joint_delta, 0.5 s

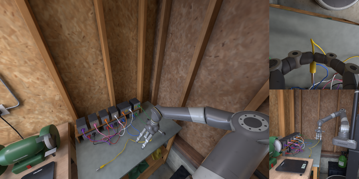R joints 73 52 81 127 -73 66 -103, 476 -27 131, 2 13 -99, -58 81 10, 0, tips 0 -13 158, 30 113 166, 0 8 160, -30 117 164. Torso joints 752. Base. Camera 30 147 847, 86 -9 -50, -11 -99 0

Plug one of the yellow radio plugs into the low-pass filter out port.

R506482513434529553450500t500508495i500494504m500487492r500490506 B500500500
